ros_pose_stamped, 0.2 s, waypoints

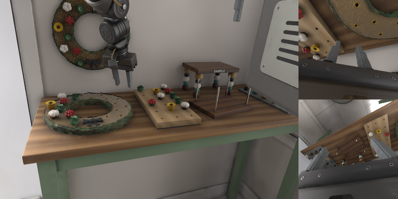R 457 -14 334, 0 0 -100, 0 100 0, 110. L 664 343 81, 31 -13 -94, 40 92 0, 41. Camera -120 323 328, 92 -10 -37, -8 -100 5
right_pose: {position: {x: 0.4566, y: -0.0142, z: 0.3338}, orientation: {x: 0.000, y: -1.000, z: 0.001, w: 0.000}}
right_gripper: {position: 0.1100}
left_pose: {position: {x: 0.6636, y: 0.3430, z: 0.0814}, orientation: {x: 0.200, y: 0.965, z: -0.035, w: 0.169}}
left_gripper: {position: 0.0406}

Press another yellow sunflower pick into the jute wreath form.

right_pose: {position: {x: 0.4567, y: -0.0143, z: 0.3341}, orientation: {x: 0.000, y: -1.000, z: 0.000, w: 0.000}}
left_pose: {position: {x: 0.6766, y: 0.2873, z: 0.0785}, orientation: {x: 0.170, y: 0.970, z: -0.030, w: 0.170}}
